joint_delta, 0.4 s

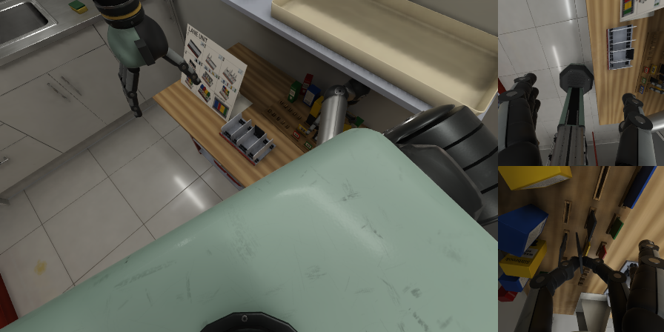R joints 10 11 44 91 55 -105 144, 388 -582 131, 22 6 -97, -45 89 -5, 0, tips 0 -9 144, 23 89 140, 0 7 146, -23 85 142. L joints 130 3 -110 92 -71 39 -91, 484 -39 503, 0 0 -100, 0 -100 0, 126, tips 0 76 145, 23 -74 147, 0 -74 147, -23 -74 147. Torso joints 917. Base. Head -31 66. Camera 105 -34 820, 35 -21 -91, -52 -86 0

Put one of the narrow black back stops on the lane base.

R470446388576430577384500t500510496i500494503m500485492r500495502 L500498500498500500501500 B500500500
